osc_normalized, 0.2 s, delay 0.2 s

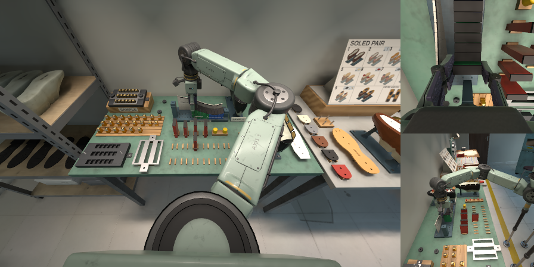R 802 54 97, 0 0 -100, -100 -3 0, 50. Base. Head 1 50. Camera 233 2 544, 64 1 -77, 2 -100 0

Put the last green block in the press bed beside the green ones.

[0.000, 0.001, -0.036, 0.000, 0.000, 0.000, 0.26, 0.000, 0.000, 0.000, 0.000, 0.000]
